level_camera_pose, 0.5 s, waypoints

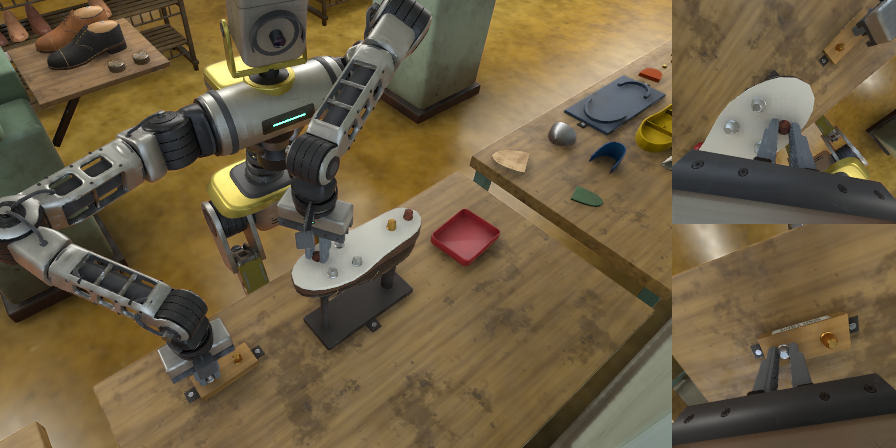R -228 828 375, 0 100 0, 83 0 56, 16. L -29 642 511, 0 100 0, -93 0 36, 16. Base. Camera 862, 0 74 67, 100 -1 0
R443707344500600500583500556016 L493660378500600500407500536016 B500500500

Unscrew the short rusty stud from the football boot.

R443707344500600500583500556000 L493660378500600500433500426000
